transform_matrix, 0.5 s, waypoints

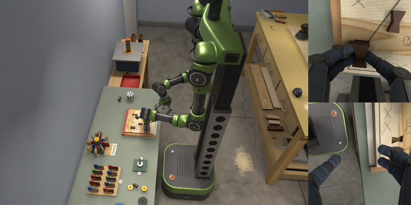R 269 -55 94, 15 13 -98, 99 -2 15, 62, tips 0 -41 146, 12 38 146, -12 38 146. L 374 71 53, 0 6 -100, -3 -100 -6, 12, tips 0 14 145, 12 -15 146, -12 -14 146. Base. Camera 252 1235 1575, 4 -68 -73, -100 -7 1
right matrix: 0.002 0.989 0.151 0.269 0.992 -0.021 0.127 -0.055 0.128 0.150 -0.980 0.094; gripper: 0.062; thumb: 0.000 -0.041 0.146; index: 0.012 0.038 0.146; middle: -0.012 0.038 0.146
left matrix: 1.000 -0.026 0.002 0.374 -0.026 -0.998 0.059 0.071 0.000 -0.059 -0.998 0.053; gripper: 0.012; thumb: 0.000 0.014 0.145; index: 0.012 -0.015 0.146; middle: -0.012 -0.014 0.146
base: 0.000 0.000 0.000

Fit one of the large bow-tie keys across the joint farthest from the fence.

right matrix: 0.002 0.989 0.151 0.269 0.992 -0.021 0.127 -0.055 0.129 0.150 -0.980 0.094; thumb: 0.000 -0.040 0.145; middle: -0.012 0.039 0.146
left matrix: 1.000 -0.026 0.002 0.374 -0.026 -0.998 0.058 0.071 0.001 -0.058 -0.998 0.051; gripper: 0.015; thumb: 0.000 0.017 0.145; index: 0.012 -0.017 0.146; middle: -0.012 -0.017 0.146
